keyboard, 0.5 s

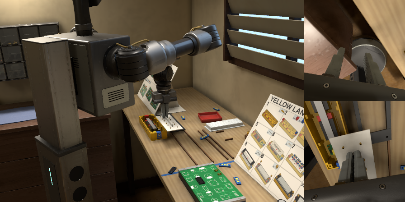R 33 548 1388, 0 100 0, 96 0 26, 3. L -234 534 1644, 0 100 0, 81 0 -58, 37. Base. Camera 1415, -2 32 95, 100 6 0

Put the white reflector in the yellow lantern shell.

R> a65 f21 w85 x3
